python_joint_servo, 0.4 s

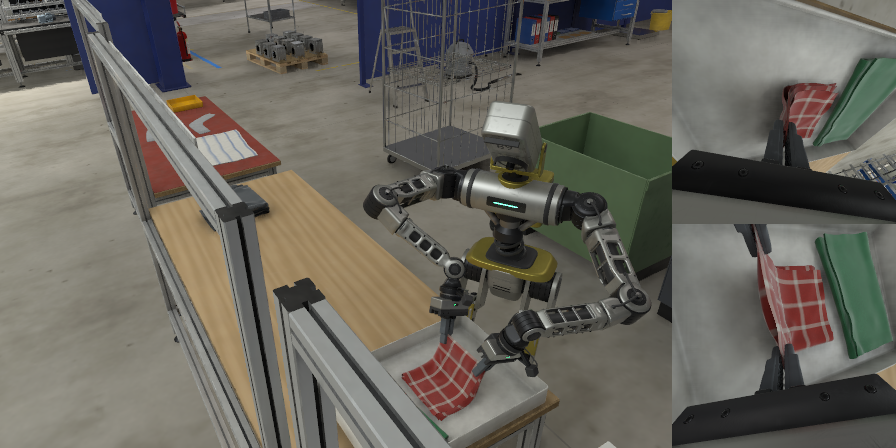R joints 101 20 -124 114 -129 58 47, 445 -41 891, 49 11 -87, 80 -46 39, 4. L joints 60 35 -66 87 -100 68 -80, 517 84 893, 14 -48 -87, 80 -46 38, 5. Torso joints 429. Base. Camera 1544 361 1977, -71 -49 -51, -54 84 -6
right.servo_j([1.754, 0.357, -2.161, 1.997, -2.246, 1.009, 0.820])
right.gripper.move(0.004)
left.servo_j([1.048, 0.609, -1.153, 1.517, -1.746, 1.183, -1.399])
left.gripper.move(0.005)
torso.move(0.429)
base.move(0.000, 0.000, 0.000)

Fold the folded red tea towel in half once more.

right.servo_j([1.695, 0.353, -2.158, 1.990, -2.266, 0.985, 0.844])
right.gripper.move(0.003)
left.servo_j([1.025, 0.621, -1.176, 1.521, -1.746, 1.201, -1.399])
left.gripper.move(0.004)
